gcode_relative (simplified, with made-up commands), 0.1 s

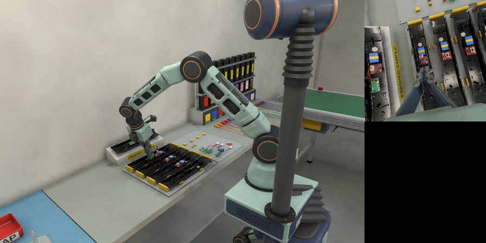R 564 86 843, 3 -34 -94, -100 -5 -2, 0. Base. Camera -306 800 1448, 63 -68 -37, -74 -67 -3

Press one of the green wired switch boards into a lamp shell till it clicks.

G91 G1 X0.0 Y0.0 Z0.0 A0.0 B0.0 C0.0 S15.0
